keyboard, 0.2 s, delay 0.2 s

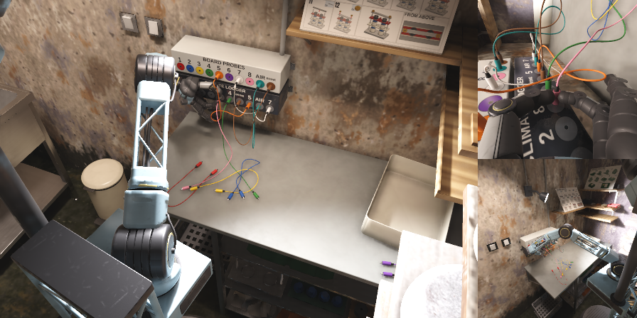R -98 1000 1315, 91 40 -11, -39 91 13, 4, tips 0 -16 158, 30 95 177, 0 11 160, -30 95 176. Base. Camera 1239, -1 72 70, 100 2 0

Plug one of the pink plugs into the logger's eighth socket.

> z3 thumb 0 -1 0 middle 0 2 0
